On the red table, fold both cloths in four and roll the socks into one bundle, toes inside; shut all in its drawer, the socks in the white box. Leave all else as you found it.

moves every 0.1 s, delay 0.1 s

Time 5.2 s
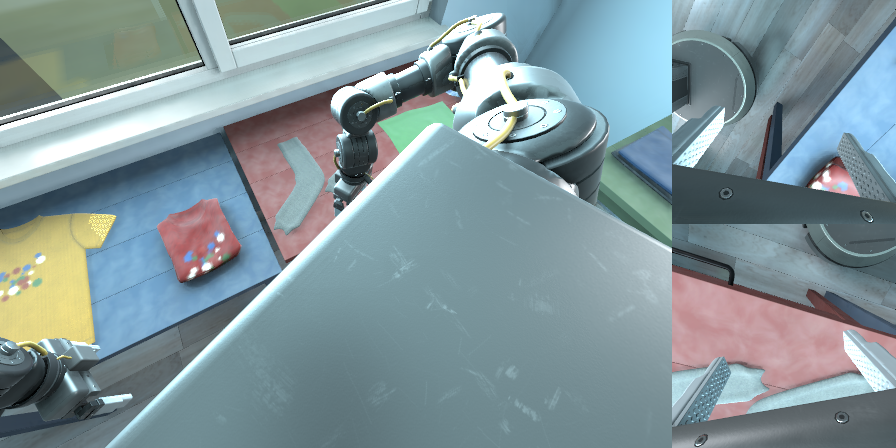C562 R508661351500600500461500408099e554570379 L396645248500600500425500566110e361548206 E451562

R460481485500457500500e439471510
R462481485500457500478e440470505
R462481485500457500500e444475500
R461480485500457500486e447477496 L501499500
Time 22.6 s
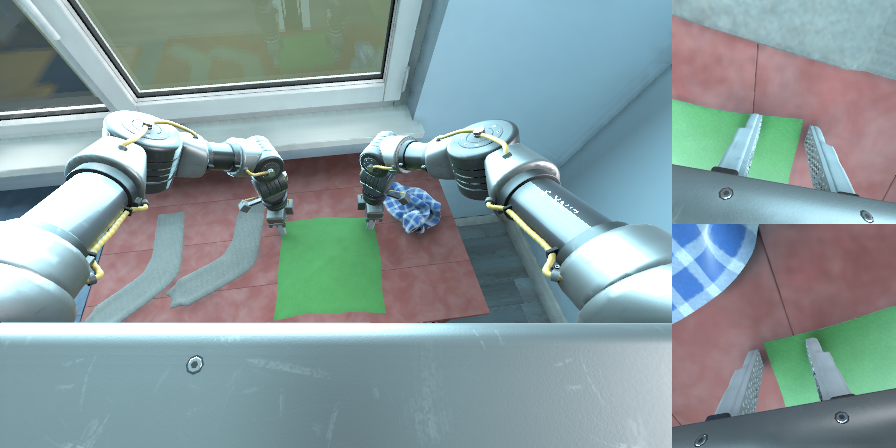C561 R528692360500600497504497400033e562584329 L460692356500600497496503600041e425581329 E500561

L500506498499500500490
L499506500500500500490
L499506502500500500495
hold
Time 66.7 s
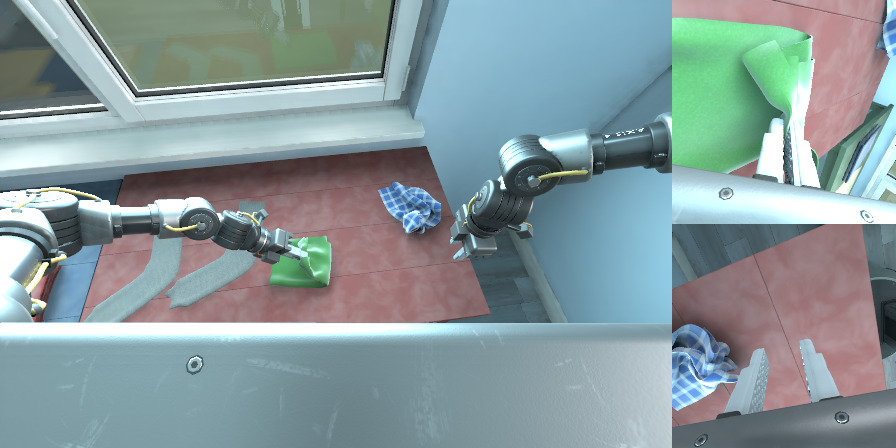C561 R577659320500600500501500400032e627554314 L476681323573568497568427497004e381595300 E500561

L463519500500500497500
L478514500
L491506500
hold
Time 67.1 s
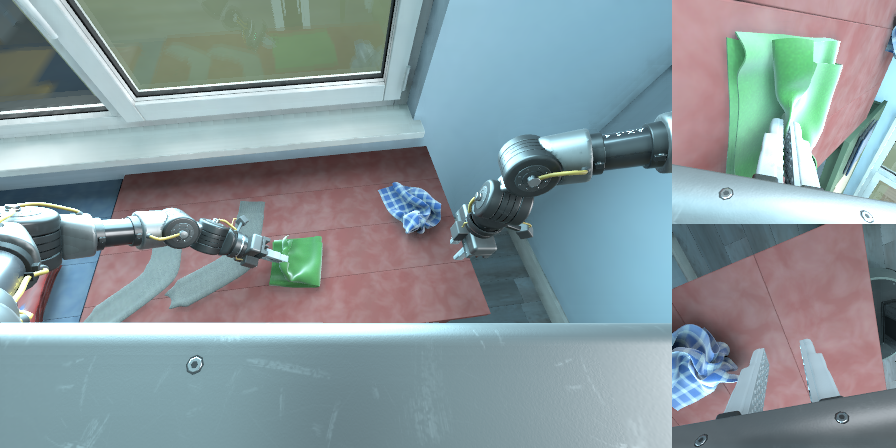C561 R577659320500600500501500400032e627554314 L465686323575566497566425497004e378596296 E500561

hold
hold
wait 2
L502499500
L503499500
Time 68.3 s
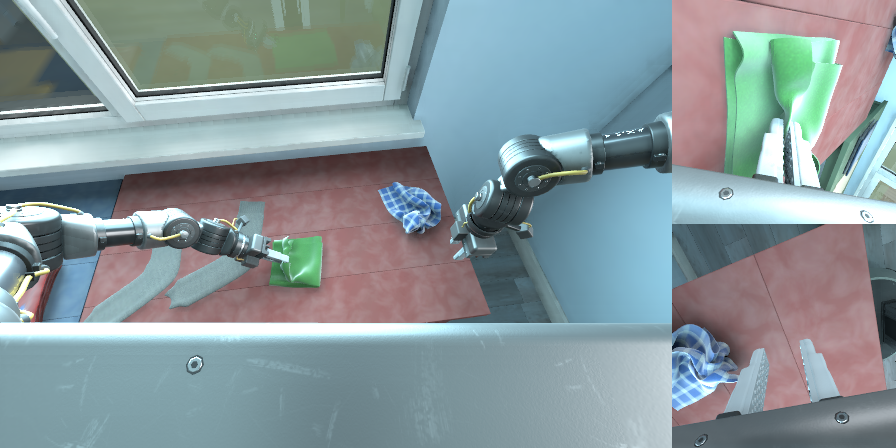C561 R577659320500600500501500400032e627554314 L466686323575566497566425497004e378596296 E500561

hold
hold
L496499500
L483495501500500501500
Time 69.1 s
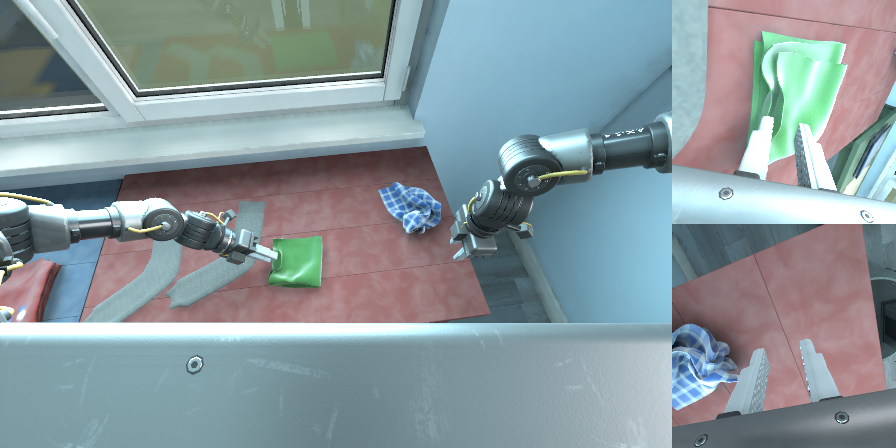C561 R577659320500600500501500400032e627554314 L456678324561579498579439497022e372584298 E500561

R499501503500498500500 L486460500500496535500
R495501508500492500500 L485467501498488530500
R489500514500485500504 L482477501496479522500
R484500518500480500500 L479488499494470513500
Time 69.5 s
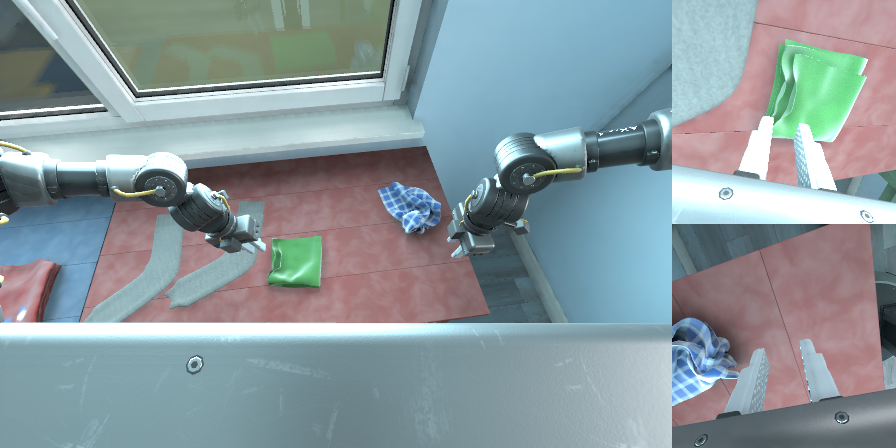C561 R574659323500600500512500401032e623554316 L448664323525597502596475513022e376571309 E500561

R481500521500476500506 L478494498494464508500
R480501522500475500500 L478496498495461506500
R481501523500475500508 L480495497496461505500e495493498
R482501523500475500500 L480495497495460505500
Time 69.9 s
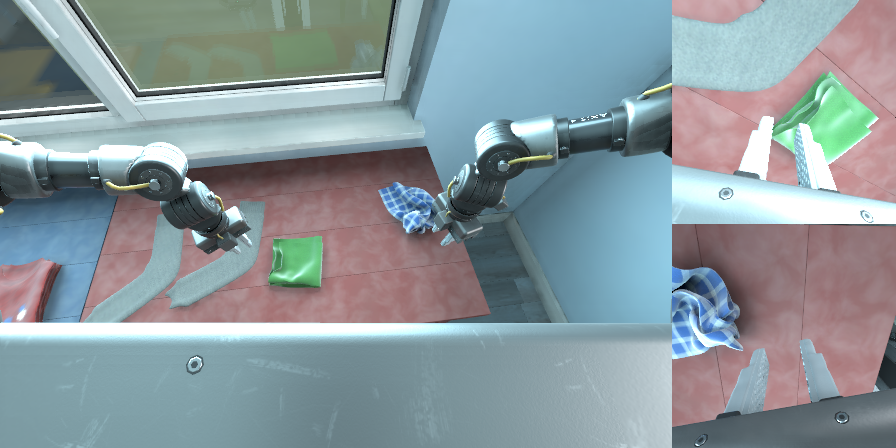C561 R567660332500600500545500411040e615554322 L440662323514599505576486563022e375568309 E500561

R482501523500475500500e475496514 L480496497495461505500
R481501523500475500500e475496513 L480496497495461505500
R481501524500475500504e475496512 L479496496495461505500
R482501523500475500500e475498511 L479496496495461505500
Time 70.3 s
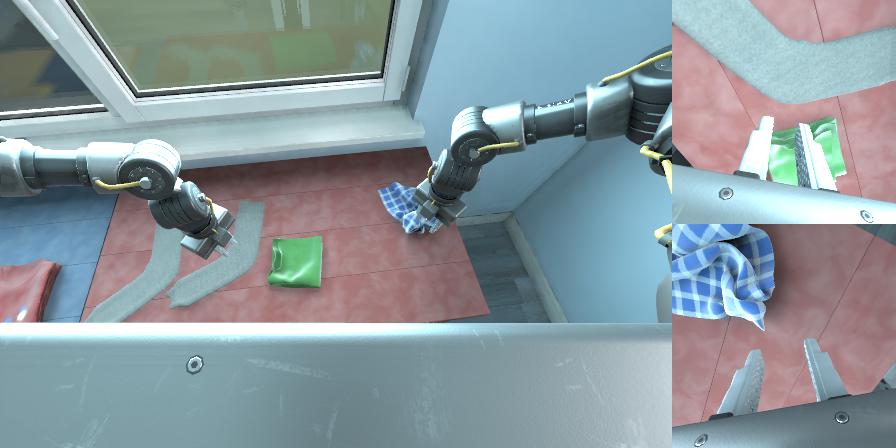C561 R559661342500600499574499433044e605553327 L431660321505600503531495595022e374566308 E500561

R484501520501478500500e480502508 L482496496496466505500
R490500512501487501500 L490497498497479503500
L497499499
hold
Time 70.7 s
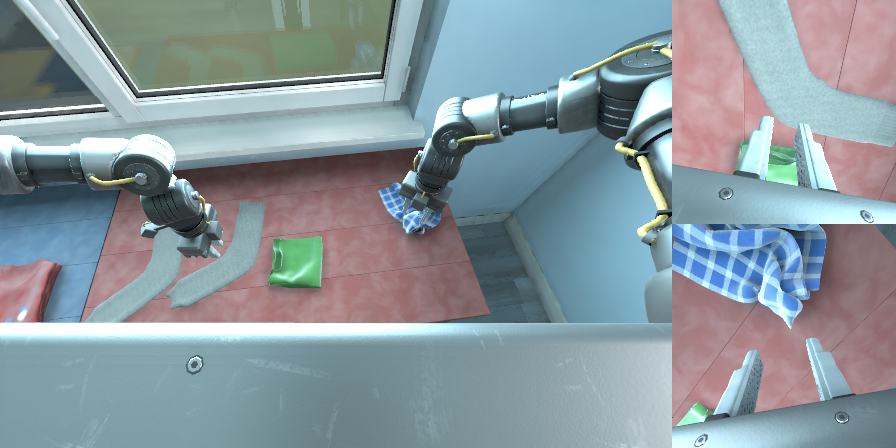C561 R555661347500600500586500449044e600554329 L427659320500600500500500600022e373565308 E500561

R501500500500500500500
hold
hold
R500515499
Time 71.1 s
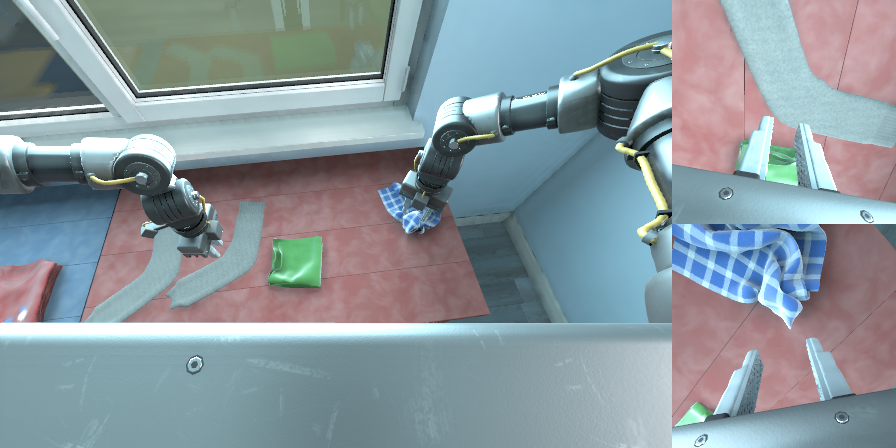C561 R555661347500600499586500450044e600554329 L427659320500600500500500600022e373565308 E500561

R501536497
R503550495e497544495
R503551496501501499500e496545493
R502543497e494536494
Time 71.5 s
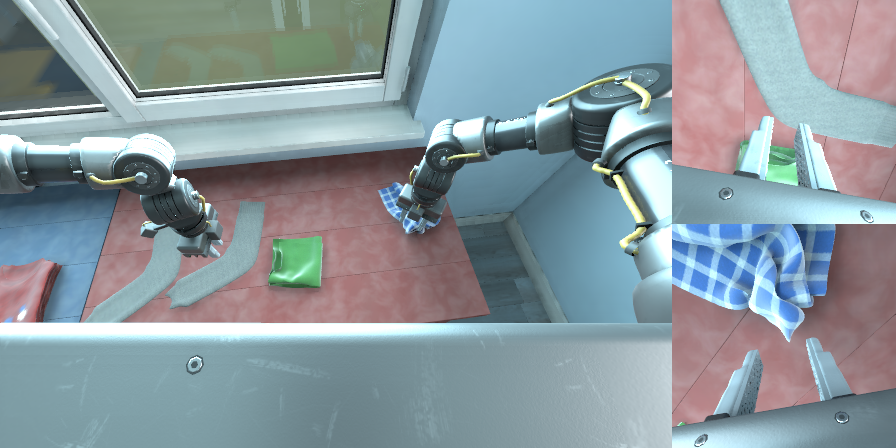C561 R556678346500600499586499449044e598568328 L427659320500600500500500600022e373565308 E500561

R500531498501500500500e493523496
R500516499
R500506500500500500460
R500501500500500500460
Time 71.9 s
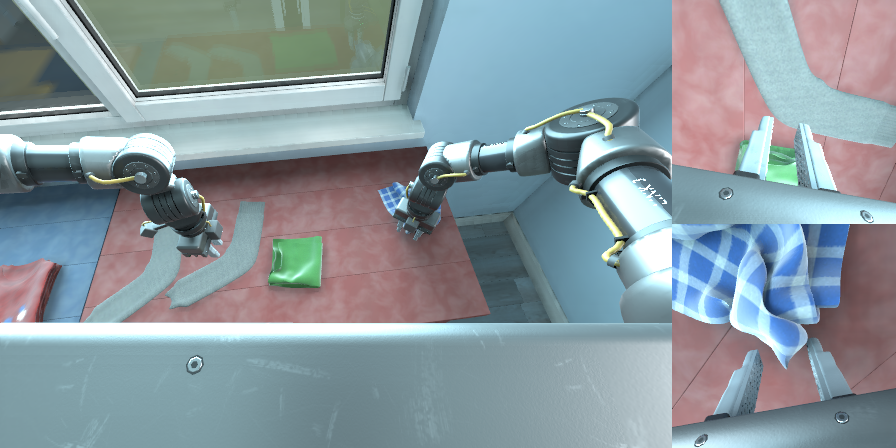C561 R556687346501600500586499449044e596574327 L427659320500600500500500600022e373565308 E500561

R500500500500500500460
hold
hold
R500499500500500500460
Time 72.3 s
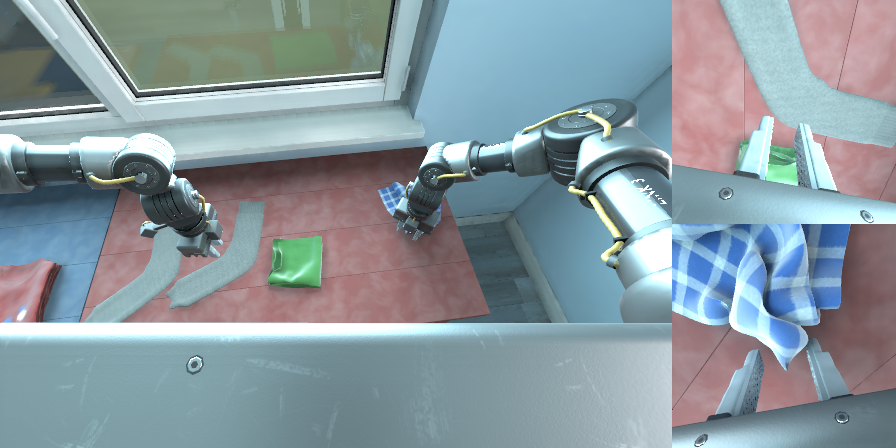C561 R556687346501600500586499449027e595574327 L427659320500600500500500600022e373565308 E500561

R500499500500500500473
hold
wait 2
R500500499
R496491490
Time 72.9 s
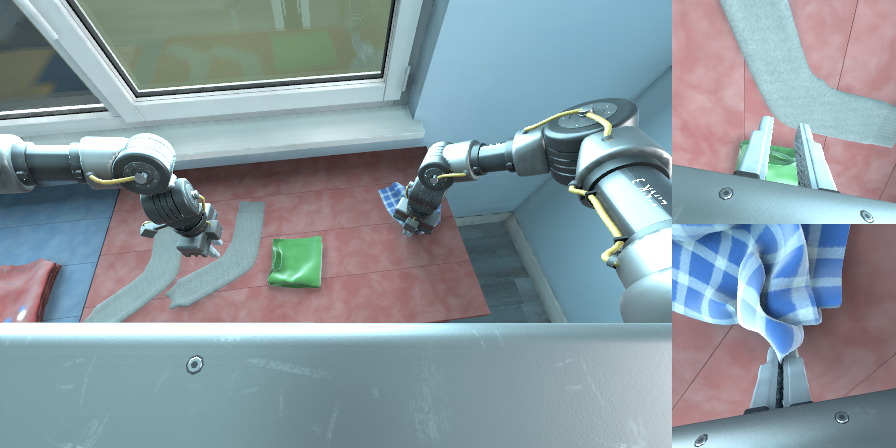C561 R556687346501600500586499449003e596574327 L427659320500600500500500600022e373565308 E500561

R491480477
R487474468
R486475462
R484483459
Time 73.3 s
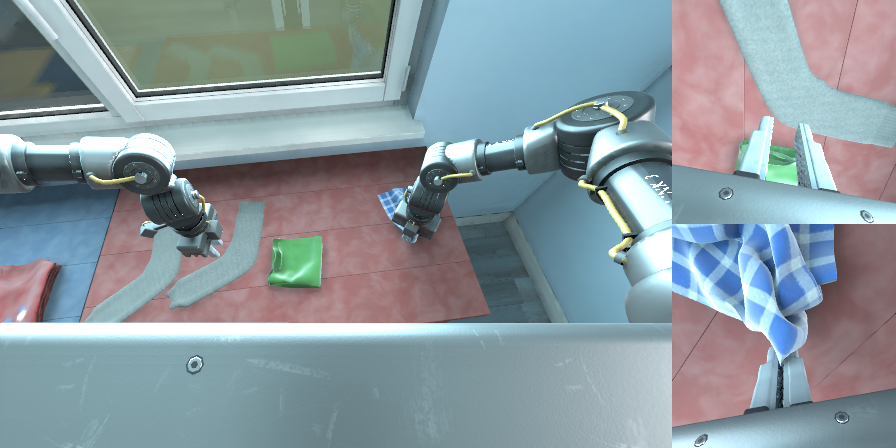C561 R552679336500600500586500449003e599570327 L427659320500600500500500600022e373565308 E500561

R482494456e491503503
R481502453e484510503
R481506452e481517501
R481508452e478521500
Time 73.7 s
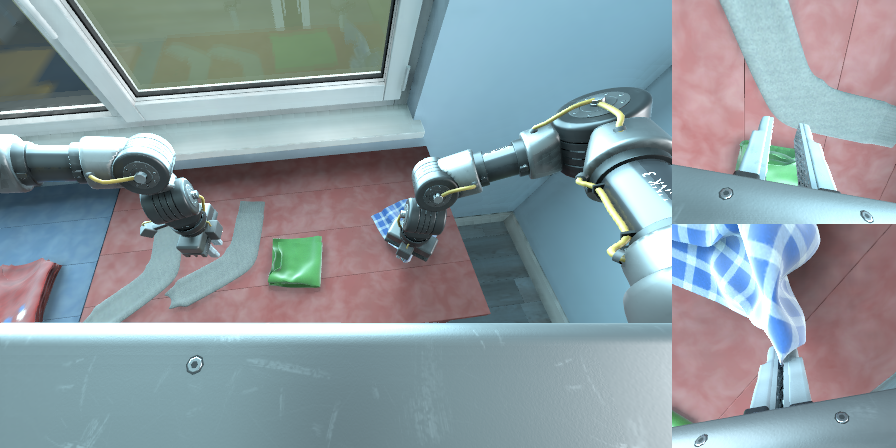C561 R544677315500600500586500449003e593574327 L427659320500600500500500600022e373565308 E500561

R481509452e474524499
R482512456e472525498
R485516462e475526495
R488521468e479527492
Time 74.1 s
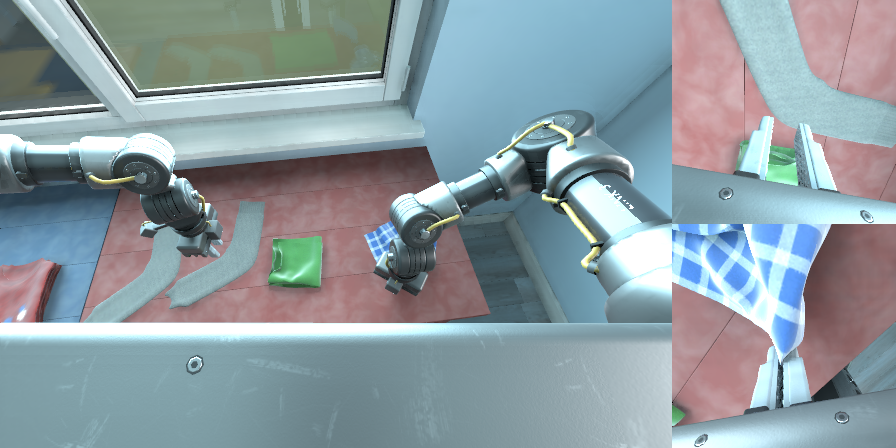C561 R537681299500600500586500449003e583584327 L427659320500600500500500600022e373565308 E500561

R490523475
R494518484
R498508493
hold
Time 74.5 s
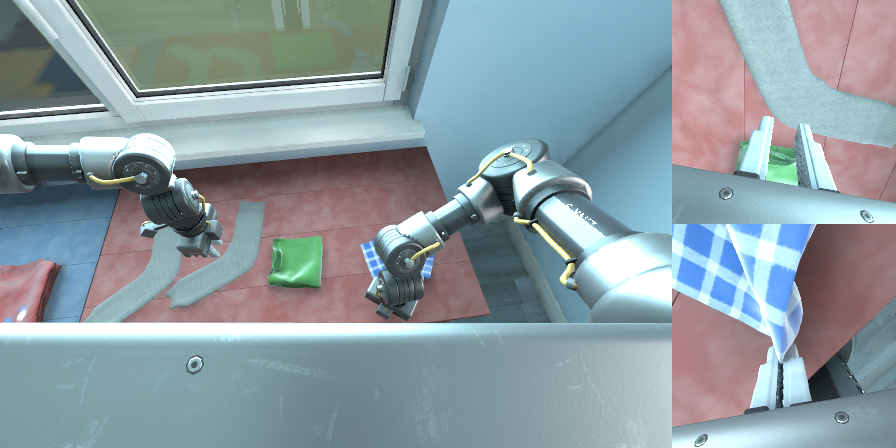C561 R534689290501600500586499449003e578592323 L427659320500600500500500600022e373565308 E500561

hold
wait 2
R499500501
hold
hold
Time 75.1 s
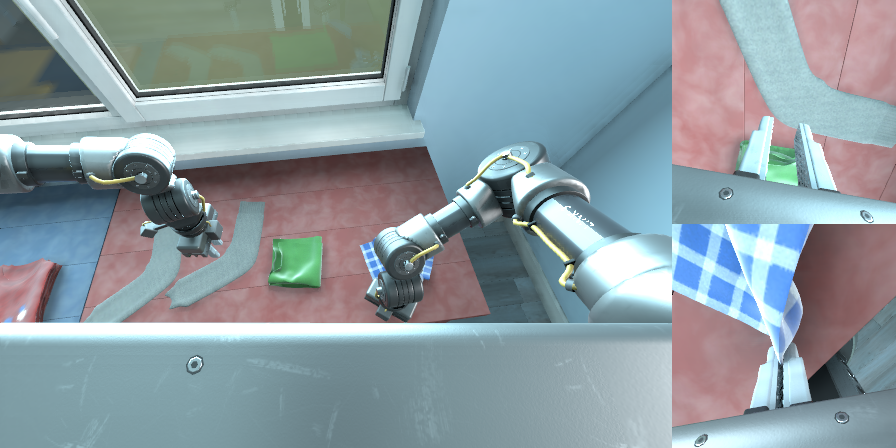C561 R534689290501600500586499449003e578592323 L427659320500600500500500600022e373565308 E500561

hold
R500499500500500500533
hold
hold
hold
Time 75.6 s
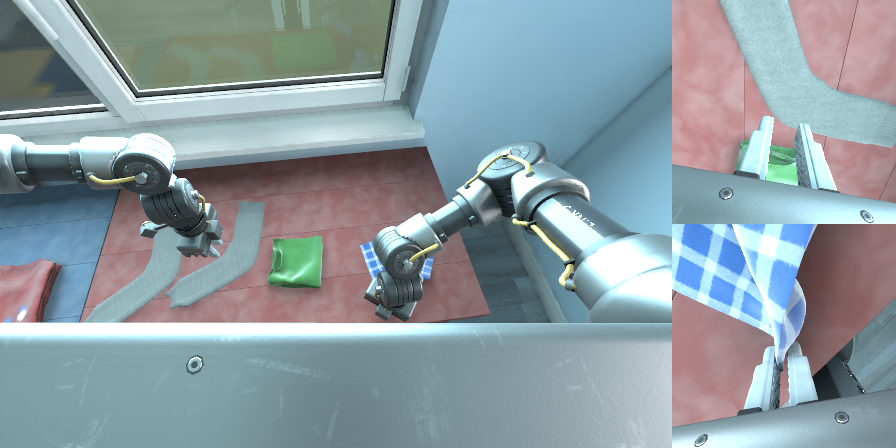C561 R533689290501600500586499449031e578592323 L427659320500600500500500600022e373565308 E500561

hold
hold
R500494500
R500477500
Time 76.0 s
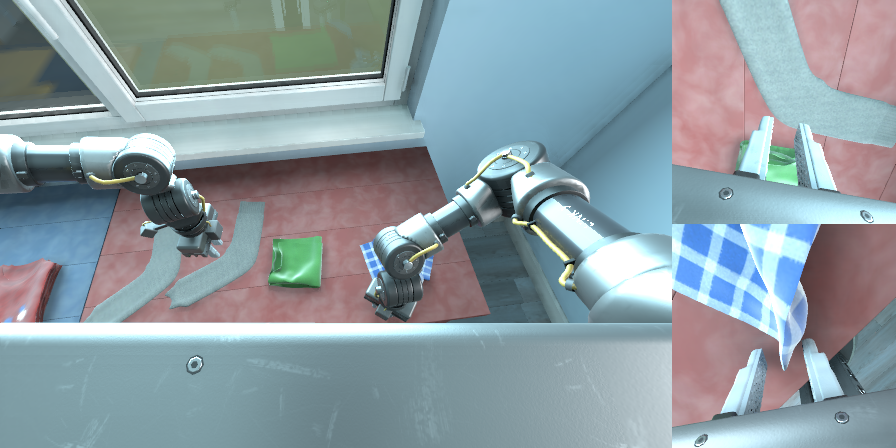C561 R533688290501600500586499449036e578591324 L427659320500600500500500600022e373565308 E500561

R500459500 L501500500
R501451502 L503500500
R504453509500502500500e496459516 L512500502500499500503
R512464523500506500500 L532501505500497500500e529501524
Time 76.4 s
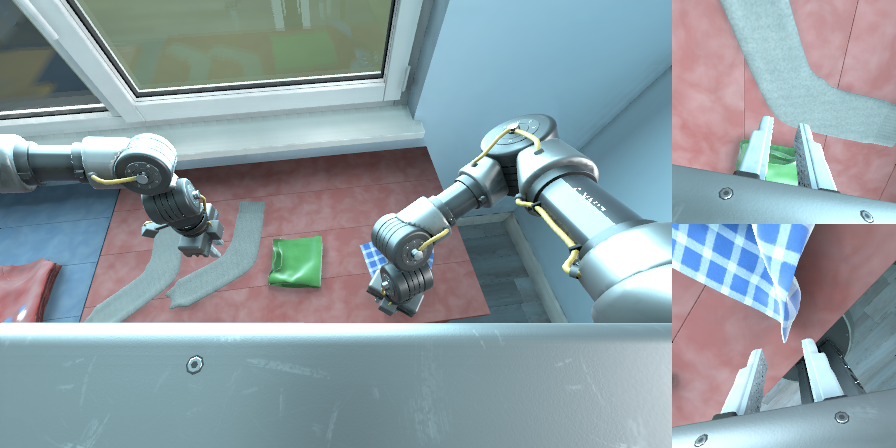C561 R534670291500600500585500448036e576578330 L429659321500600500500500600025e375566309 E500561

R519477536500509500503 L551502508500495500500e547499536
R524490544499511500500 L563503509500494501500e560501539
R525497546499512500500 L567503510500493501505e565503535
R524499547500512500500 L567503509500493500500e569498531
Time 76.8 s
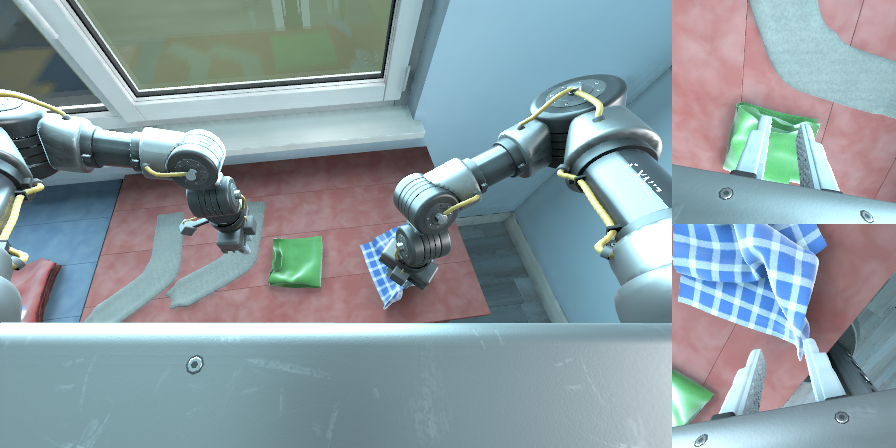C561 R543664310500600499575499434039e591567330 L455661324499600500490500600030e397566324 E500561

R522499546501512500500 L565503509500493500503e567499524
R522499547501512500500 L565503509500493499500e567502517
R524500547500512500500 L567503509501493500503e565508510
R524500547500511500500 L567503509501494500500e564508505
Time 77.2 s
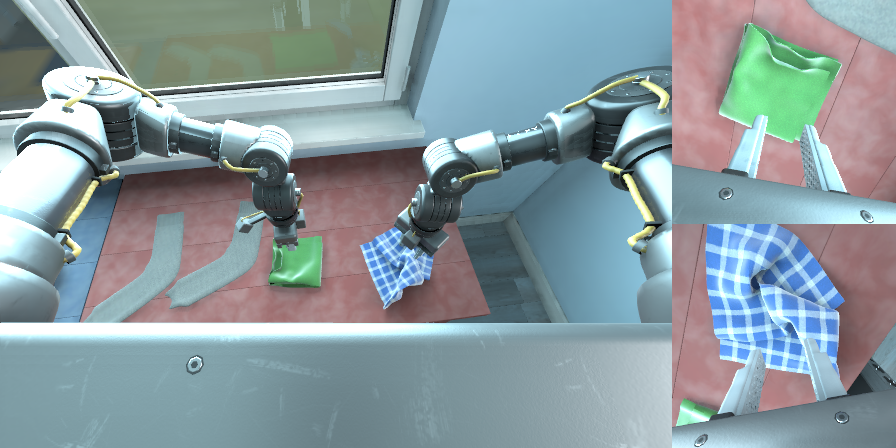C561 R552664327500600500565500424039e604562327 L479662328499600500481500598036e426567332 E500561

R524500548500511500503 L568503509500494500503e565506501
R523500546500512500500 L565503510500494500500
R523499547501512500500 L567503510501493499503
R523499547501512500500 L566503509501493499500
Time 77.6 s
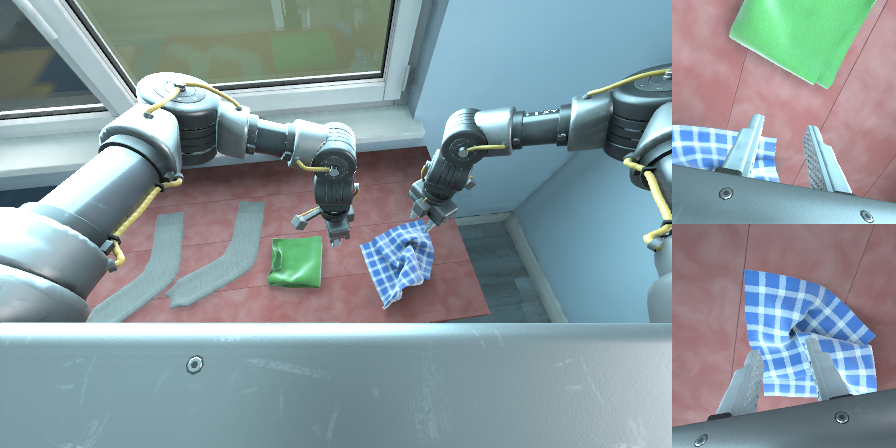C561 R561664347500600499551499414042e607560325 L507663332499600500472500596042e452569331 E500561

R521500542501510500500 L559503508501494499500
R512500524500506500500 L535501505
R503500507 L511500502
R498499500 L498500500500500500500
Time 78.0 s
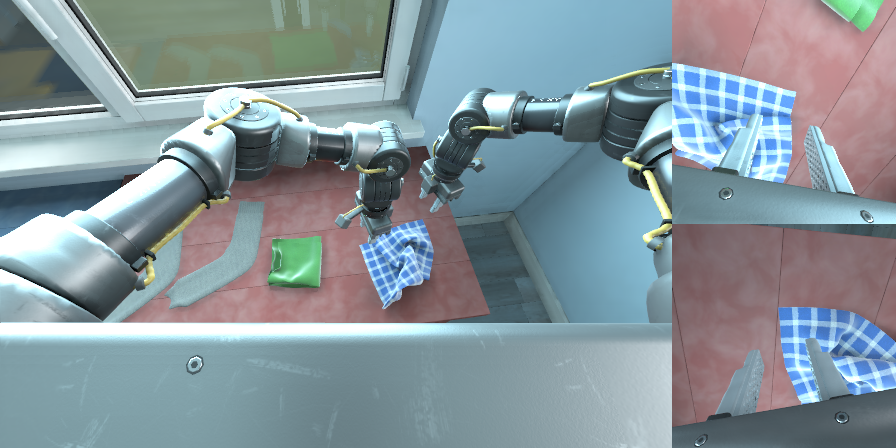C561 R567664358499600499543499410042e605560326 L523664334500600500467500594042e468571326 E500561

R497499499501500499500
hold
R501500500
hold
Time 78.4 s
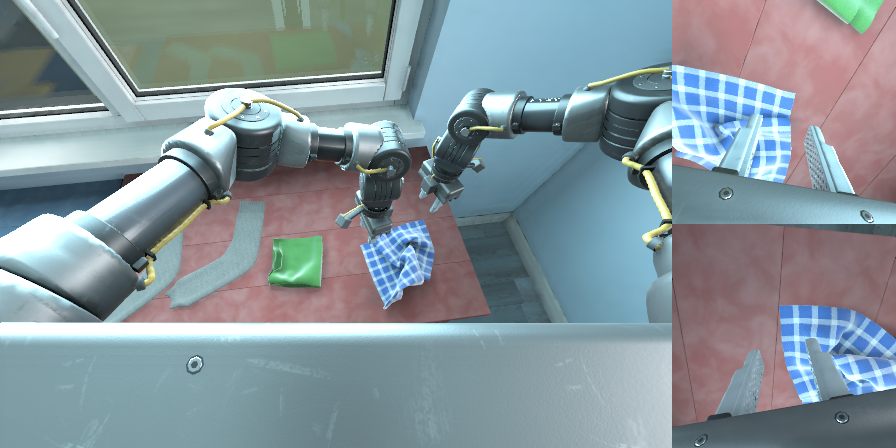C561 R567664358500600500543500410042e606560326 L523664334500600500467500594042e469571326 E500561

hold
hold
L498500500
hold
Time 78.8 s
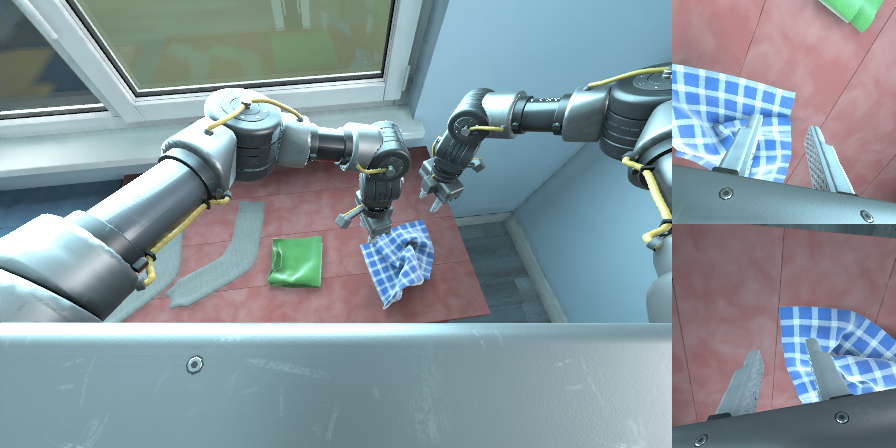C561 R567664358500600500543500410042e606560326 L523664334500600500467500594042e469571326 E500561

hold
R503523497499500500500 L502523501499500499500
R505546495498500499500e487528500 L503545501498500499500
R506559493497500499500e483536499 L504557500498500499500
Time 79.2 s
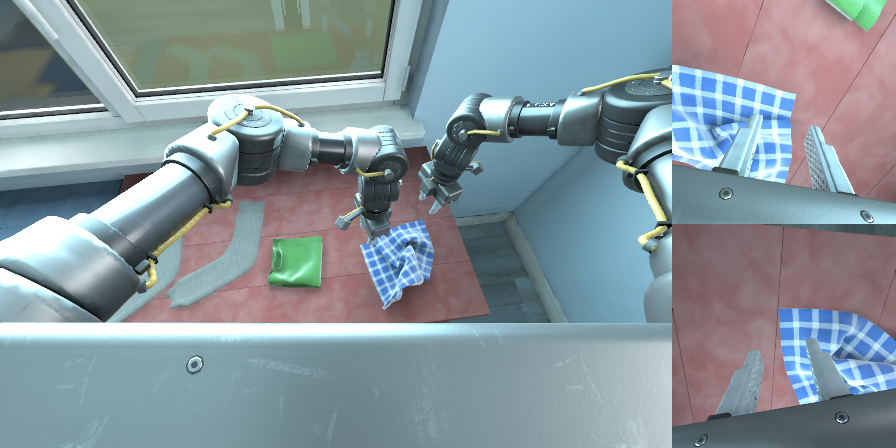C561 R568673357501600498543498410042e604566326 L523673335500600498467502594042e470577324 E500561

R506554496498500499500 L505553501498500499500
R504542496 L503542500
R501528498 L502529500
R500514498 L501514500
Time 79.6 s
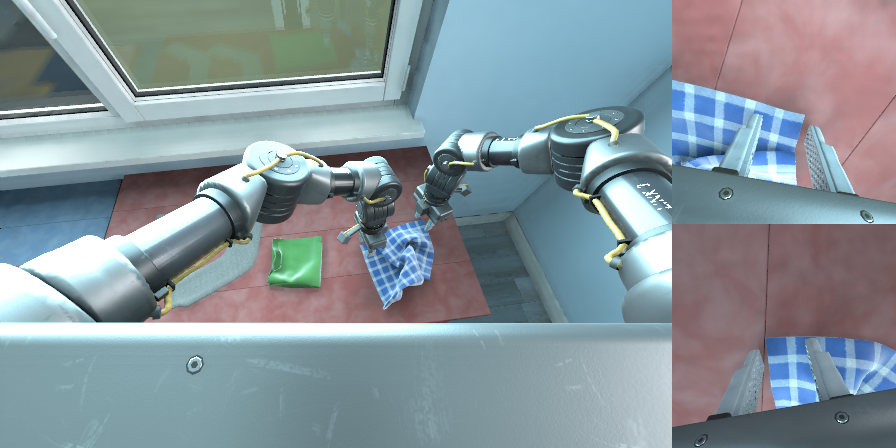C561 R569690356502600496542496410042e597578325 L524691335501600496467504594042e477588315 E500561

R500505499500500500460 L500504500501500499460
R500503499499500500460 L500502500500500499460
R500503499499499500460 L500502500500500500460
R501503498499499500490 L500502499499500500463
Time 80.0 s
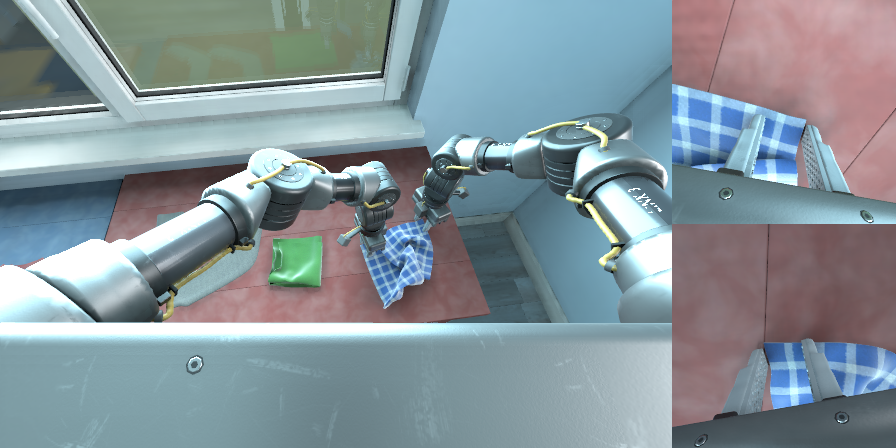C561 R570691356502600496543496410020e597579325 L525691335502600497467504594023e478588315 E500561

R501502499500500500490
R501502499500500500490
R501503499500500500490
R501503499500500500490
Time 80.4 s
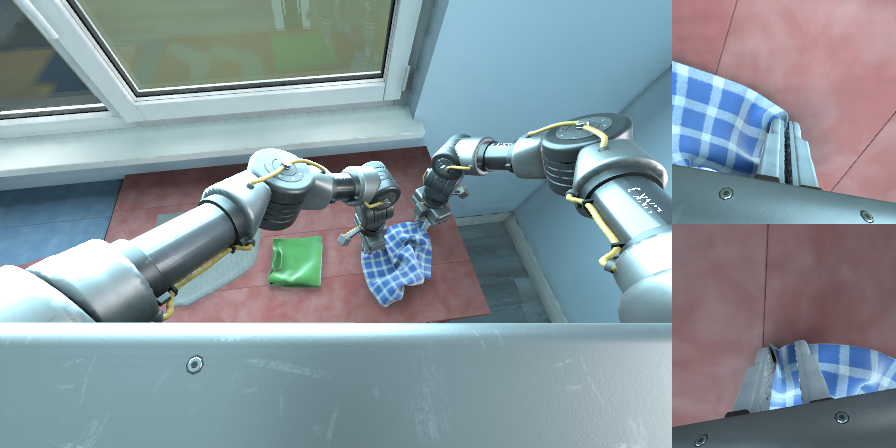C561 R570691356501600496543496410014e597579325 L525691335502600496467504594003e478588316 E500561

R501503500500500500493
R501503499500500500493
hold
hold
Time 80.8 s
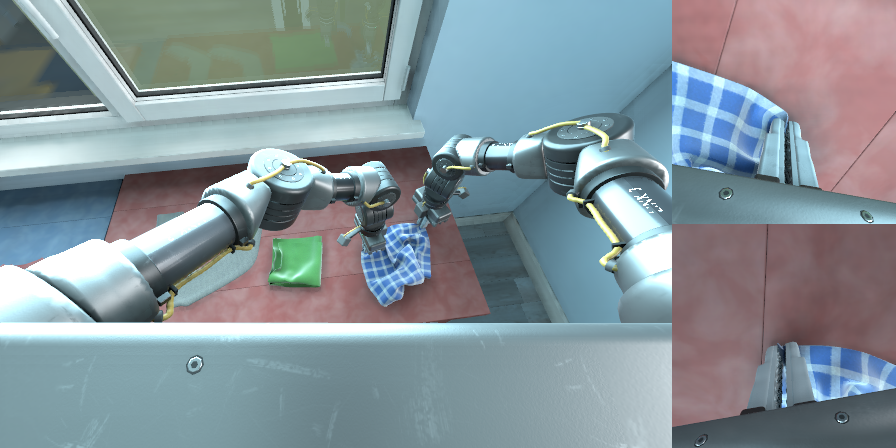C561 R570691356501600497543497410006e597579325 L525691335502600496467504594003e478588316 E500561

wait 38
R501501499 L500501500
R501494498 L500494499502500501500
R502485497501501501500 L501485497
R502478496503501501495 L502478496503500501500
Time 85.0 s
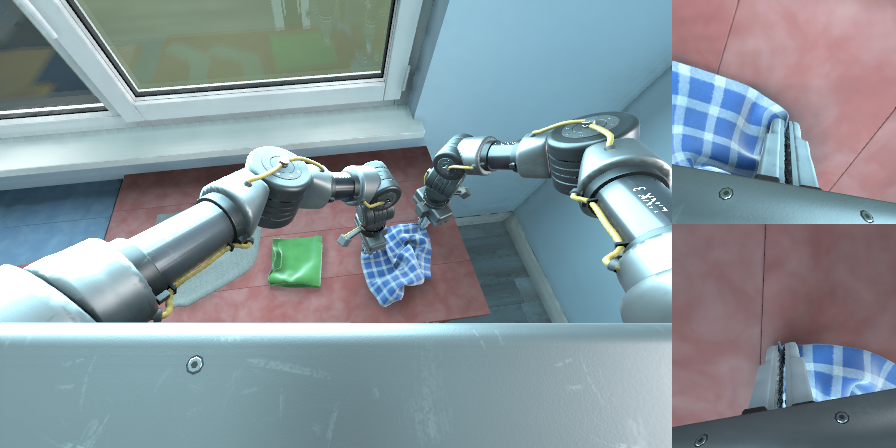C561 R570688355501600497543497410005e600577324 L525688334501600498467502594003e476587317 E500561

R502478495503500501500 L501478495
R500486496 L501486496
R500495499
L499500500500500500500
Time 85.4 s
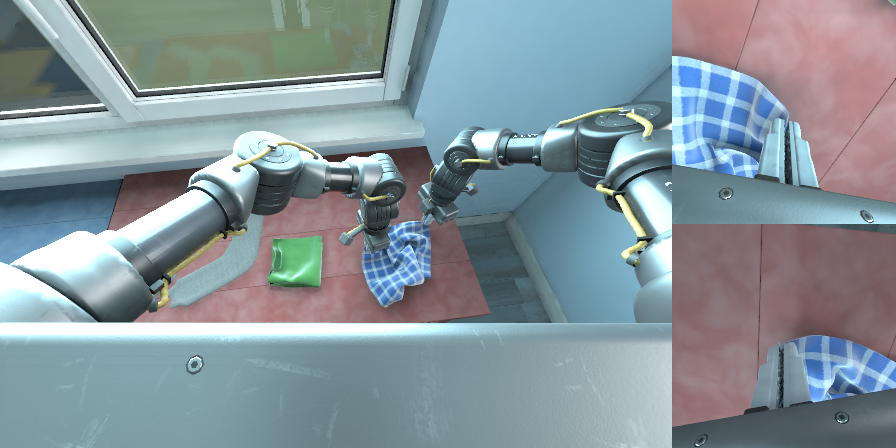C561 R570682354500600500543500410003e605572324 L525682333500600500467500594003e474583320 E500561

hold
hold
L500500500
hold
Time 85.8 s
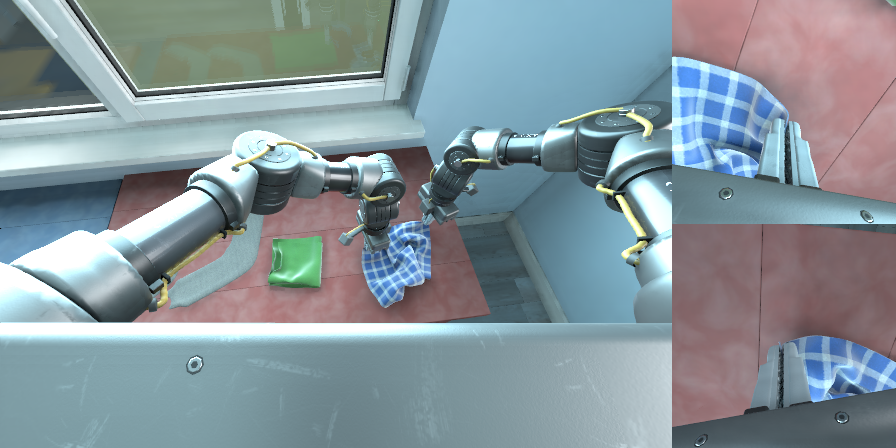C561 R570683354500600500543500410003e605572324 L525682333501600500467500594003e473583320 E500561

hold
hold
hold
hold
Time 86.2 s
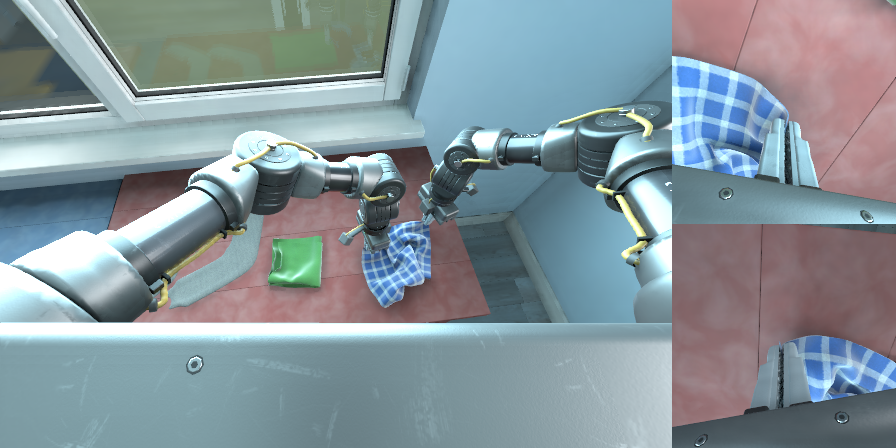C561 R570683354500600500543500410003e605572323 L525683333501600500467500594003e474583320 E500561

hold
R499477502500504500500 L493477509500503500500
R499454505500508500500e512469502 L485454518500506500500
R498441507500510500500e513461502 L480442523500507500500
R497442505500510500500e511463501 L480443522500508500500
